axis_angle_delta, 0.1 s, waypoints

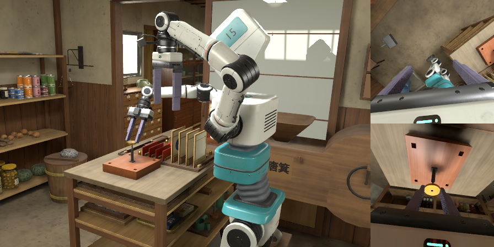R 605 56 158, -1 50 -87, -100 -2 0, 47. L 179 400 431, 0 0 -100, 87 -50 0, 128. Base. Camera -406 1291 604, 48 -85 -22, -86 -50 3

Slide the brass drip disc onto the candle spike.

right position: 0.0 -0.4 0.0; gripper: 3.7
left position: 0.0 0.0 0.0; rotation: 0.73 0.38 -0.58 0.3
